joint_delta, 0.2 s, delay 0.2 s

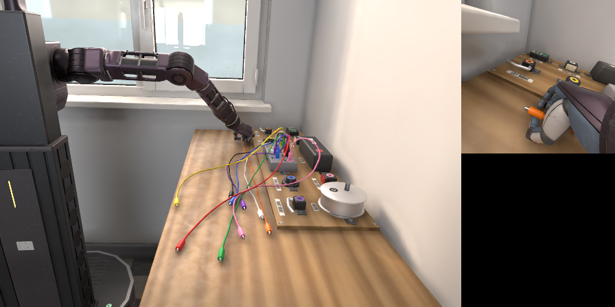R joints 62 99 -112 69 47 -15 124, 260 -729 3, 44 -2 -90, -5 -100 0, 11, tips 15 22 90, 14 56 92, 6 37 62, -8 34 56, -18 33 50. Torso joints 613. Base. Camera -982 -533 420, 93 -11 -36, -10 -99 3

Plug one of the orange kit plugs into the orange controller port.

R505484480483483509529499t500499500i500500500m500500499l500500500 B500500500
